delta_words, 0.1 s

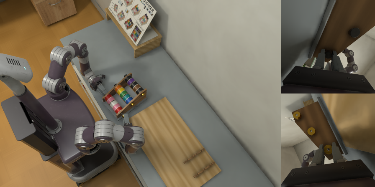R -63 1491 547, -19 18 97, -17 96 -21, 27. L -204 1490 711, 64 7 -76, 25 -96 12, 23. Base. Camera 1548, 2 90 43, 100 -2 0

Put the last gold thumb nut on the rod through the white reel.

R left 4 away 5 tipaway 0 close 27 L down 1 tipaway 0 close 23 B500500500
